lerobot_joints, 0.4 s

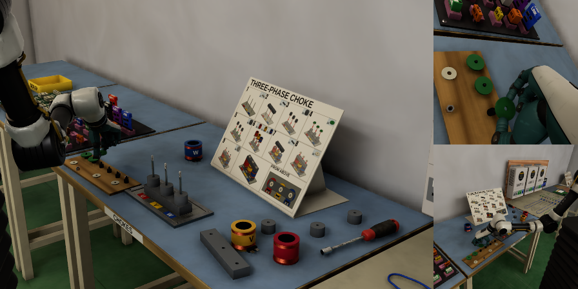R joints 16 8 79 -2 -59 16, 538 -318 44, 0 0 -100, 96 -26 0, 16, tips 17 25 106, 18 67 108, 6 44 66, -10 42 59, -22 41 54. Torso joints 446. Base. Camera -1042 -489 663, 93 -10 -35, -11 -99 -1
{"j1.pos": 16.4, "j2.pos": 8.2, "j3.pos": 78.6, "j4.pos": -1.8, "j5.pos": -59.4, "j6.pos": 15.8, "grip.pos": 17, "thumb_x.pos": 17.0, "thumb_y.pos": 24.6, "thumb_z.pos": 106.3, "index_x.pos": 17.6, "index_y.pos": 67.2, "index_z.pos": 107.7, "middle_x.pos": 6.4, "middle_y.pos": 43.9, "middle_z.pos": 66.5, "ring_x.pos": -10.4, "ring_y.pos": 41.6, "ring_z.pos": 59.4, "little_x.pos": -21.9, "little_y.pos": 40.6, "little_z.pos": 53.5, "t1.pos": 446.5, "forward.pos": 0.0, "left.pos": 0.0, "turn_left.pos": 0.0}

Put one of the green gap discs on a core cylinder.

{"j1.pos": 9.4, "j2.pos": 13.6, "j3.pos": 93.2, "j4.pos": -3.8, "j5.pos": -69.7, "j6.pos": 29.1, "grip.pos": 13, "thumb_x.pos": 16.7, "thumb_y.pos": 25.9, "thumb_z.pos": 105.4, "index_x.pos": 18.2, "index_y.pos": 63.1, "index_z.pos": 106.4, "middle_x.pos": 6.4, "middle_y.pos": 43.9, "middle_z.pos": 67.0, "ring_x.pos": -10.5, "ring_y.pos": 41.8, "ring_z.pos": 59.3, "little_x.pos": -21.6, "little_y.pos": 40.6, "little_z.pos": 53.4, "t1.pos": 446.5, "forward.pos": 0.1, "left.pos": 0.0, "turn_left.pos": 0.0}
